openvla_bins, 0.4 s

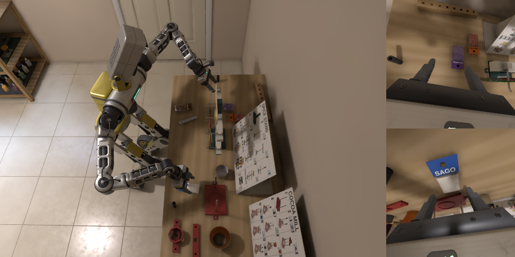R -13 293 1418, 52 54 66, 19 -83 53, 72. L 129 -262 1672, 64 56 52, -19 78 -60, 72. Base. Camera 1402, -4 -54 -84

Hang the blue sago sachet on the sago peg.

128 131 133 129 129 128 168 128 128 128 128 128 128 168 128 128 128
